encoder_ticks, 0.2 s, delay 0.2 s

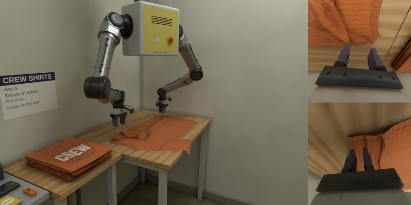R joints -8 45 -32 92 36 -63 -76, 285 -377 836, 0 0 -100, -97 -22 0, 20. L joints -30 31 -40 120 2 -78 58, 102 175 890, 0 -1 -100, -16 99 -1, 50. Torso joints 600. Base. Camera -979 863 1302, 72 -66 -21, -67 -74 1
1960,2560,1682,3099,2454,1332,1186,20,1708,2403,1590,3419,2066,1160,2711,50,600,0,0,2048

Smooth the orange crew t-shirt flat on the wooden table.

1965,2554,1681,3091,2453,1332,1186,20,1707,2407,1601,3416,2077,1165,2715,50,600,0,0,2048
